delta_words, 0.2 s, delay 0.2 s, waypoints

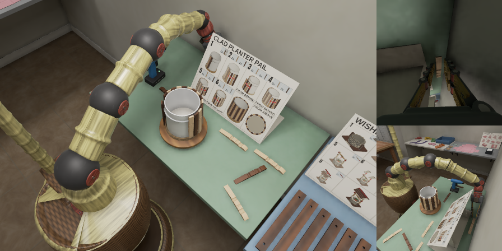R 200 959 982, 54 81 -24, 64 -20 74, 27. Base. Camera 1001, 0 83 55, 100 0 0

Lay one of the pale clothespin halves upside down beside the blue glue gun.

R right 9 down 2 near 8 B500500500
